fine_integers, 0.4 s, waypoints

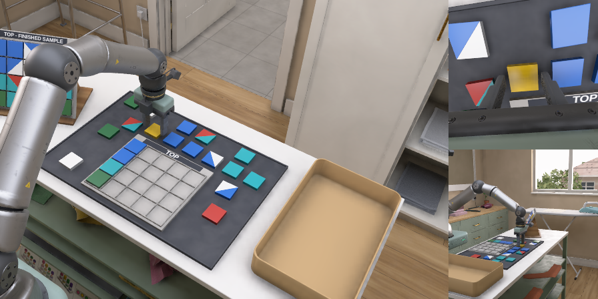R 662 104 889, 0 0 -100, -4 -100 0, 54. Base. Camera -135 -557 1818, 63 33 -70, 53 -85 7
66178,10398,88937,-31377,673,-16,5416,0,0,0

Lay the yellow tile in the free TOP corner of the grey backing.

66177,10398,88538,-31376,575,-33,5416,-1,17,0
